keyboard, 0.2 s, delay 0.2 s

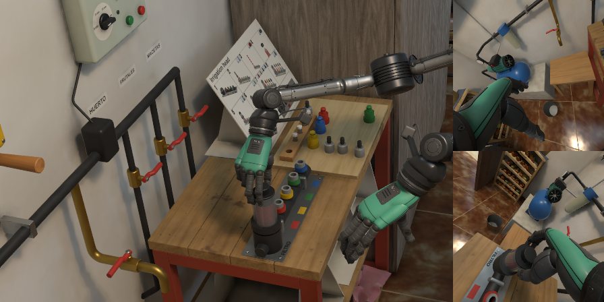R -31 1043 1430, -2 100 0, -40 0 -92, 53, tips 15 13 124, 24 81 125, 6 81 125, -10 40 65, -22 39 58. L 178 895 1039, 0 100 0, 99 0 15, 96, tips 15 12 123, 21 -106 124, 4 -106 125, -13 -107 122, -28 -104 102. Base. Camera 1970, -6 54 84, 99 11 0

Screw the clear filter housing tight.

R> d1 f1 s1 k1 e22 x17 thumb 0 1 0 index 0 -2 0 middle 0 -2 0 ring 0 0 -1 little 0 0 -1
